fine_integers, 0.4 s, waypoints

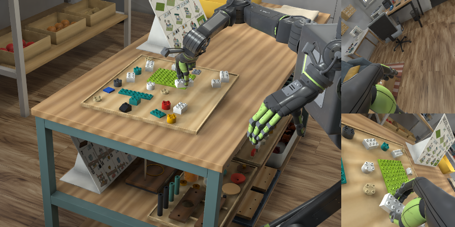R 393 -412 62, -13 -2 -99, 12 -99 0, 26, tips 16 27 124, 23 68 125, 6 68 125, -10 43 56, -22 42 51. L 357 355 293, 0 0 -100, -100 0 0, 96, tips 15 12 123, 21 -106 124, 4 -106 125, -13 -107 122, -28 -104 102. Base. Camera 817 1325 912, -19 -85 -49, -98 19 4
39328,-41228,6156,31187,1796,-2058,2556,1552,2718,12425,2327,6787,12521,589,6763,12493,-1050,4310,5573,-2199,4178,5067,35706,35452,29316,22228,-22179,28,9600,1501,1196,12309,2112,-10564,12425,401,-10617,12531,-1257,-10692,12153,-2816,-10435,10223,0,0,0

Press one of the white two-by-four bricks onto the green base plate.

39338,-45690,5839,31208,-3861,-2152,1062,1837,5671,11315,2156,5203,12028,542,5208,11897,-1026,4257,5580,-2142,4133,5148,35709,35457,29313,22230,-22180,27,9600,1500,1195,12309,2112,-10563,12425,401,-10616,12531,-1257,-10692,12153,-2817,-10435,10224,15,9,6
